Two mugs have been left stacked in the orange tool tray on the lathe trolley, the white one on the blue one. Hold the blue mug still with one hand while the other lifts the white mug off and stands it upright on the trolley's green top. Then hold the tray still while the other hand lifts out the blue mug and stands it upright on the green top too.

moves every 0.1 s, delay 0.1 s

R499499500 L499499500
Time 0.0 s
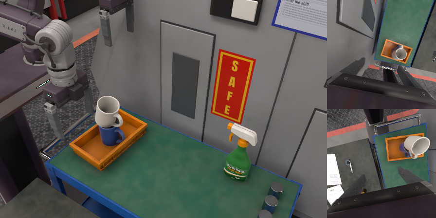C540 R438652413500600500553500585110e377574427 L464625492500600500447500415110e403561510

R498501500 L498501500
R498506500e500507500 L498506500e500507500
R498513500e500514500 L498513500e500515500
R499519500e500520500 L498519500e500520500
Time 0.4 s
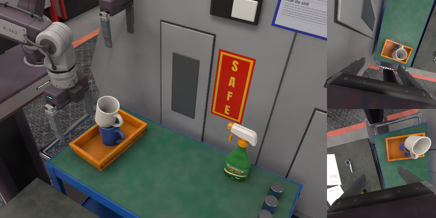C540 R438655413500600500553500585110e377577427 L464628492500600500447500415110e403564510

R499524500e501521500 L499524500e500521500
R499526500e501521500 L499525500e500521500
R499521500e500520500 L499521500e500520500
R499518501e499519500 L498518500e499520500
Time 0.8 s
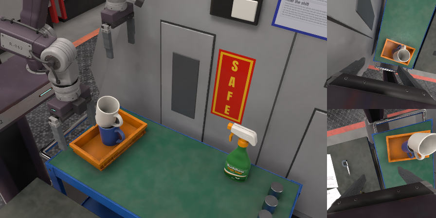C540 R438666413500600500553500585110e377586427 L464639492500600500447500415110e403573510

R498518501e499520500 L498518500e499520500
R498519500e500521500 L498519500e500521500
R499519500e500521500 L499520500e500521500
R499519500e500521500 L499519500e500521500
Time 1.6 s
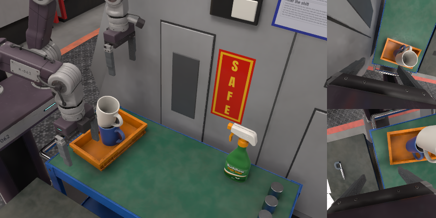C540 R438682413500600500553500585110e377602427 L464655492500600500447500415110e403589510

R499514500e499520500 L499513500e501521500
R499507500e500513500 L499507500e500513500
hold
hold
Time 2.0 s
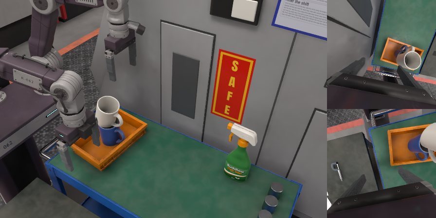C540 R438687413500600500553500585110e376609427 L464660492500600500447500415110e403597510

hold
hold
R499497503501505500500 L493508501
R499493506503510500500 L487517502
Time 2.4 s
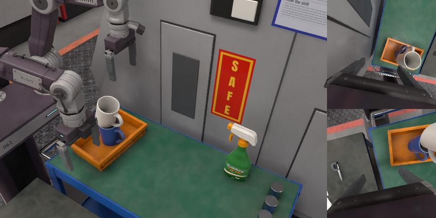C540 R438687414499600501555500583110e377609427 L463661492500600500447500415110e402596510

R499489509504514501500 L481523502
R499489510504517501500 L477527502
R500490511505518501500 L474531501
R500490510505519501500 L472532499
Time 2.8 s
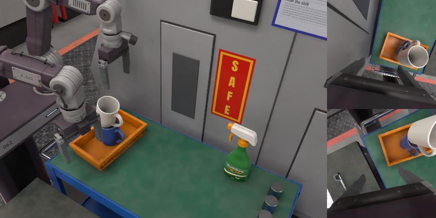C540 R438683417499600506571496570110e377609427 L456671493500600500447500415110e396595512

R500490510506519501500 L469530496
R499491510506518501500 L467528493
R499491510505518501500 L465525488
R500491510505519501500 L465521484
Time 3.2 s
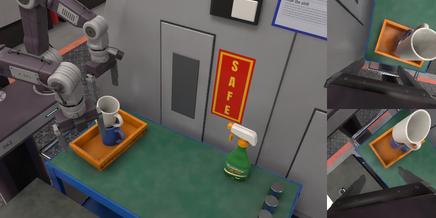C540 R439678422500599515589493544110e376609427 L441686490500600500447500415110e387593514

R500491510505519502500 L466515481500499499500
R500492510506518502500 L469510478500497497500
R500493511506518501500 L475505478500493495500
R500493511505518501500 L481502480500491492500
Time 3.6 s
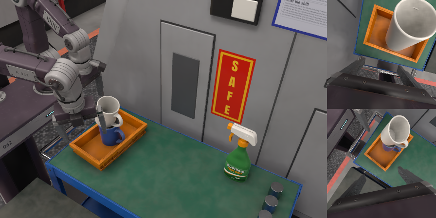C540 R439675427503597522598493518110e375608426 L428691481505600502451504413110e382593517

R500492511505518501500 L485500482500490491500
R500492511506518501500 L487499484500490491500
R500493511506519501500 L490497485500490490500
R501493511506519502500 L492497485500490490500
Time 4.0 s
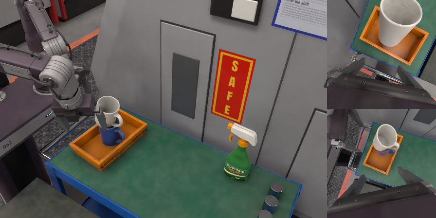C540 R439672431507596528600494493110e373606427 L423691475517598504464510407110e381593519

R501494512506518502500 L493497485500490490500
R501494512505518501500 L494497486500491489500
R501494512505518501500 L495497487500491488500
R501493512506518502500 L497496487499491488500
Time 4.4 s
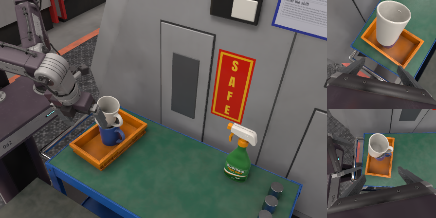C540 R440670436514593533593499462110e368603428 L421690469535593509481516403110e383593515

R501494512506518502500 L498496487499491488500
R501495513506518502500 L499497488499491488500
R501496513506518502500 L500497488498491487500
R502495513505518501500 L501497489498492487500
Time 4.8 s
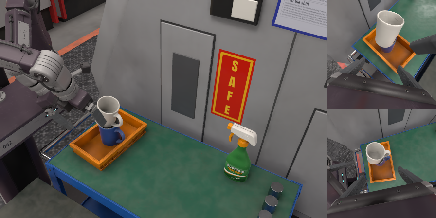C540 R441668442520591536579506439110e365601430 L420689463550586514497517402110e383594506

R502496513505518501500 L502498489498492487500
R502496513506518502500 L504499490498492487500
R502497513506518502500 L506499491498492487500
R503498513506518502500 L509500493497492487500
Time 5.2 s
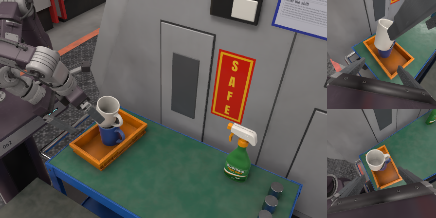C540 R442666447528589537559514421110e360599432 L422688459564575519512514402110e381596495

R503499514506518502500 L512503494497492487500
R503500514506518502500 L514505496497493487500
R504501514505518502500 L518507499497494488500
R504503513505517501500 L521510501497494489500
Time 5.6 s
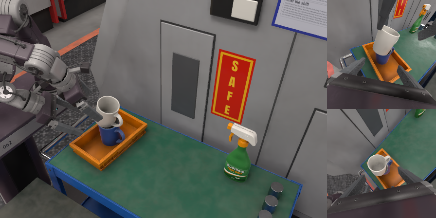C540 R443667453535587535536523409110e357598435 L429690457574563523525506403110e381601484

R506508514504513501500 L522512504497495491500
R507512513503508501500 L520512505498497494500
R505509509502504500500 L512507504499499497500
L504502502
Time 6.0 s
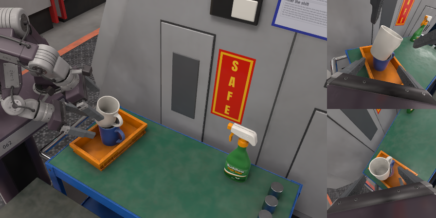C540 R446671458539586534522528406110e358598436 L437695458579556526531501405110e383605477

R499499501500500500500
R498499500
hold
R501501501 L502501501
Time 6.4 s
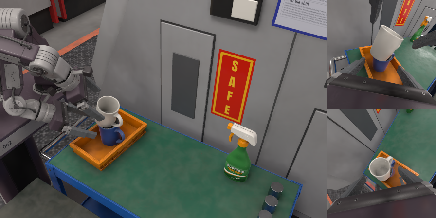C540 R446671458539586534522528406110e358598436 L436695458579556526531500405110e383605477

R505507505499500500500 L513507504499500500500
R509514509 L525514508
R511519510 L530518510
R511520509 L528518510
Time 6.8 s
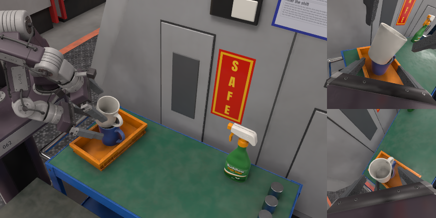C540 R449676461539586534522527406110e362599437 L445700461579556525531500405110e388607475

R508518508500499499500 L523516508
R506516507 L517512506500500499460
R505513506 L508506504500500499460
R504510505 L502501502500500500462
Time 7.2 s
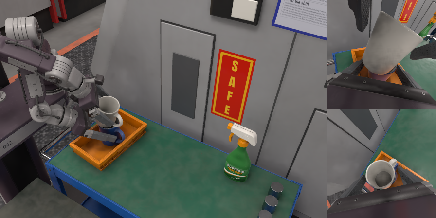C540 R453683463539586534523527406110e367602438 L453706464579556526531500405078e393610472

R502505503
hold
R499500500
R499500500500501500460
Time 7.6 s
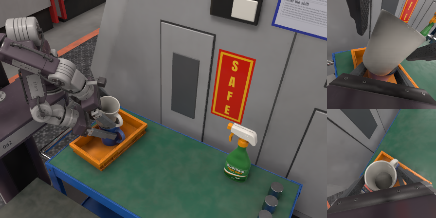C540 R453685464539586534523527406110e368602438 L453705464579556526531500405078e393610472

R499499500500501500460
R499499501500500500460
R499499501500500500466
hold
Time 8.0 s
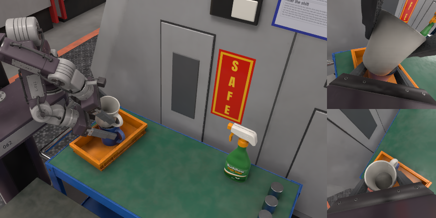C540 R453685464539586534522527406077e368602438 L453705464579556526531500405078e393610472

hold
R500499500
R501496501
R502491501
R503484501
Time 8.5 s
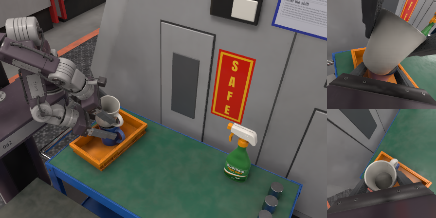C540 R454684464539586534522527406078e368602439 L453705464579556526531500405078e393609472

R504480501
R504479502
R503481502
R501488501
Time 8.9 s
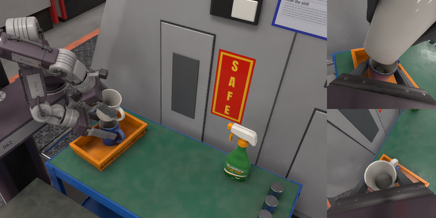C540 R456676465539586534522527406078e367602439 L453705464579556526531500405078e393609472

hold
hold
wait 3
R498498501
hold
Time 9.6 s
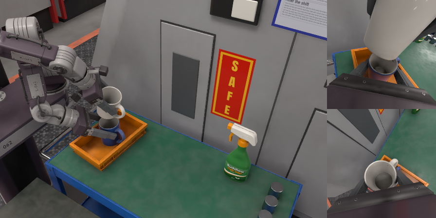C540 R456675465539586534522527406078e367602439 L453705464579556526531500405078e393609472

hold
hold
R507499488499499498500
R515500476498498496500
R523504465496496493500
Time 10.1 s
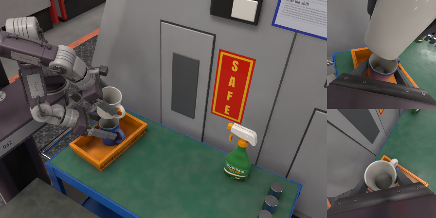C540 R458675462540585533524525406078e369603437 L453705464579556526531500405078e393609472

R528508459494494490500
R529514457493494489500
R529519458493494490500
R527526461494495490500
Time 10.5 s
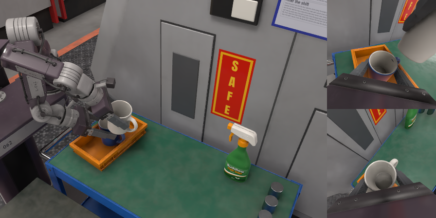C540 R470680445548582531534514407078e377609431 L453705464579556526531500405078e393609472

R524531466495495491500
R517535474495496492500
R511535482496497494500
R506531490497499496500
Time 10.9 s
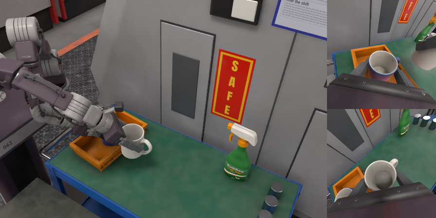C540 R479694432556578529542503409078e385617425 L453705463579556526531500405078e393609472

R502526495498499498500
R500521498499499499500
R499516500
R499512500500500499500
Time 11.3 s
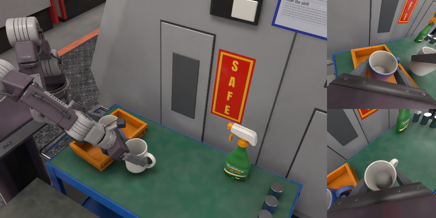C540 R481705429557577528544500410078e388621423 L453705463579556526531500405078e393609472

R498509501
R498504501
hold
hold
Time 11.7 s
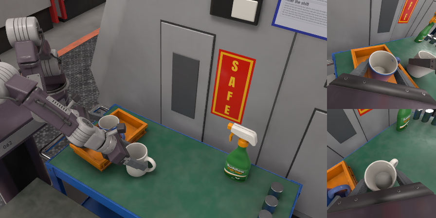C540 R481709429558576528544500410078e389622423 L453705464579556526531500405078e393609472

R499500500500500500532 L499499500500500500532
R498498500
R492490497 L494495498
R485480494 L488491496
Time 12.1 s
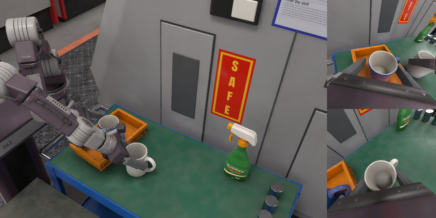C540 R481709429558577528544499410092e389622423 L453705463579556526531500405110e393609472

R479473490500496499500 L482488495499500501500
R475470488501492499485 L481488495499500502500
R472475488501489499500 L485490496498501505500
R470483490502486498460 L490492497497501509500
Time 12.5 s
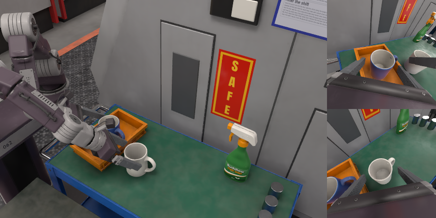C540 R471697424557575532550499413096e379613420 L446701461578558524530499405110e388605477

R467494495502484498470 L494492499497501511500
R464503501502483498476 L496490500497501510500
R465511507502484498500 L497488501497501509500
R468515510502486499500 L497488501498501508500
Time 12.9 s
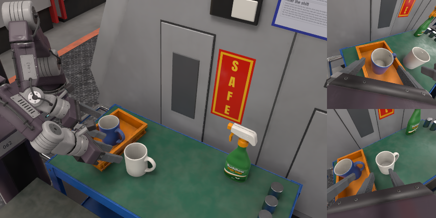C540 R457696423551573546568499427046e375611415 L444697460569570520529499404110e389600487

R475517512502488499500 L499491501498501506500
R483515511501491499500 L500495501498500505500
R491509507501495500500 L500498501499500503500
hold
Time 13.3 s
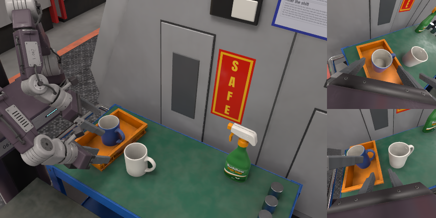C540 R448702427545570555578499438046e376613413 L443694460562576517528499404110e389598493

R499500501
L499499501
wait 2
L499499501
hold
L499499501
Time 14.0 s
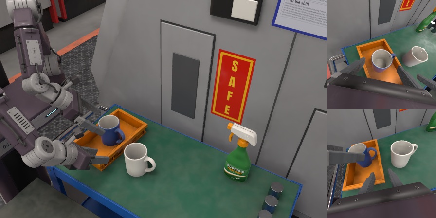C540 R448703427544570556579500438046e376613413 L443694460562576517527499404110e389597493

hold
L499499501
hold
R503504505499499500500 L502503502
R508513512 L508511504500500501500
R512519516 L513518505
R512519516 L515519506
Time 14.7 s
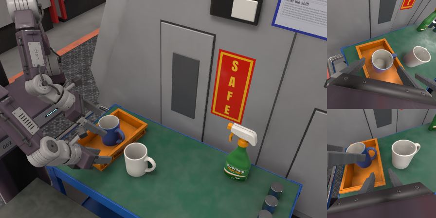C540 R450707430543571556579500439046e378615413 L446697461561577517527500404110e390598492

R511516514 L514517505
R508514512 L512515504
R505509509500500500463 L510513504
R502503505 L508511503
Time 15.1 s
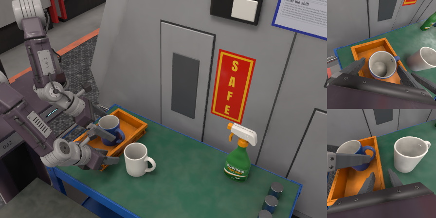C540 R455714436543571556579500439046e384620415 L452705463561577518528500404110e396601486

L505507502
hold
hold
R499499500 L499499501
R499499500500500499496 L499499501500500500460
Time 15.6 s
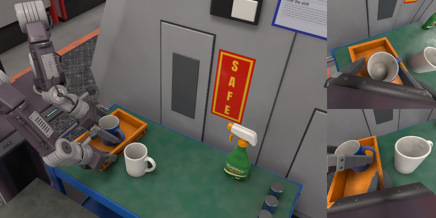C540 R455714437543571556579500439012e385620415 L454707464561577517527500404110e397602485

L499499501500500500460
L499499500500500500466
hold
hold
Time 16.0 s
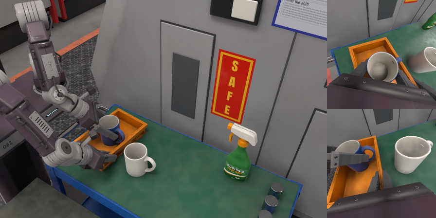C540 R455714437543571556579500439012e385620415 L454707464561577518528500404078e397602485

hold
L500497500
L500493500
L499485500500500499500
L499476501
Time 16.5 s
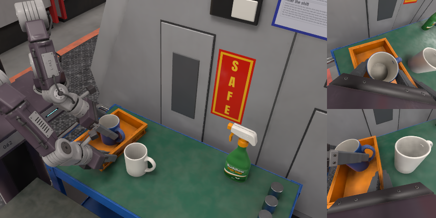C540 R455714436543571556579500439012e385620415 L454705464561577517527500404078e396601487

L499470500
L499468500
L499475500
L499487501
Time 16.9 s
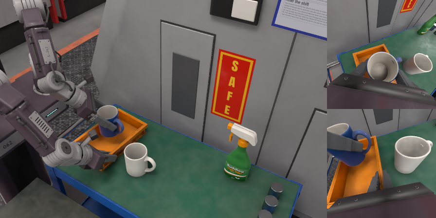C540 R455714436543571556579500439012e385620415 L454693464561577517527500404078e392597494

hold
hold
hold
hold
L510494499
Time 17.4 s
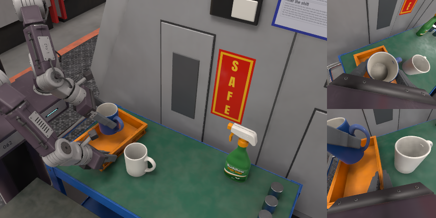C540 R455714436543571556579500439012e385620415 L454692464562577518527500404078e392597495

L523489497
L535487496
L541487495
L546490495500501499500
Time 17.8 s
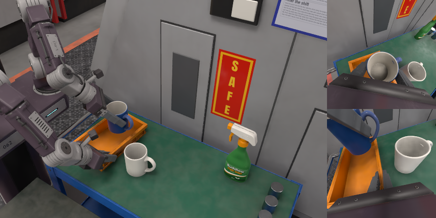C540 R455714436543571556579500439012e385620415 L468688462561577518528500404078e397599493

L548493496
L549499496500501499500
L548505496500502499500
L544514497
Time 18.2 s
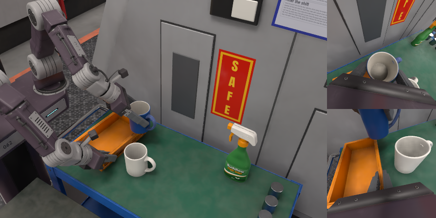C540 R455714436543571556579500439012e385620415 L486688460561577518527501404078e405602490

L539520498
L529524499
L519524499
L509522499499501499500
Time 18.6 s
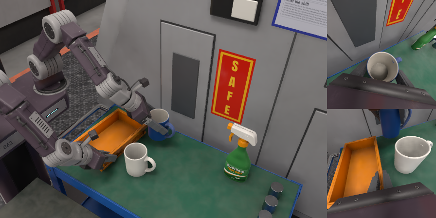C540 R455714436543571556579500439012e384620415 L502699460561577517526501403078e419612484

L504519500
L500516500
L499513500
L498510500
